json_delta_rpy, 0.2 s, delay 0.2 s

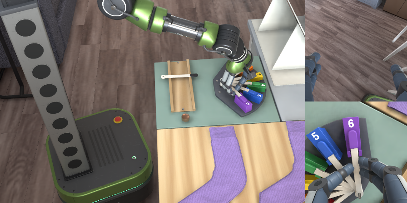R 486 -416 829, -9 -1 -100, -99 -13 9, 7, tips 0 -12 145, 12 12 146, -12 12 146. L 311 420 991, 69 13 -71, 18 -98 0, 126, tips 0 75 145, 12 -74 147, -12 -74 147. Base. Camera -58 -1256 1780, 20 67 -71, 93 -35 -7

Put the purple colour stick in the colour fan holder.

{"right": {"position": {"x": 0.3, "y": -0.2, "z": 6.0}, "grip": 0.10, "thumb": {"thumb_x": 0.0, "thumb_y": -2.8, "thumb_z": 0.2}, "index": {"index_x": 0.0, "index_y": 3.0, "index_z": 0.2}, "middle": {"middle_x": 0.0, "middle_y": 2.9, "middle_z": 0.2}}}
